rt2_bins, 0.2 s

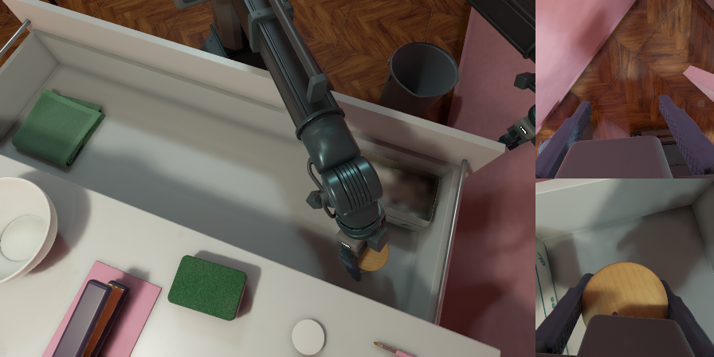R 876 -164 77, 39 18 -90, 43 -90 0, 73. L 791 222 54, 0 0 -100, 0 -100 0, 80. Camera 876 -373 707, -33 15 -93, 41 91 0

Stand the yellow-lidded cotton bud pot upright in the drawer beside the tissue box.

0 118 123 127 128 128 131 29 128 128 128 128 128 128 0
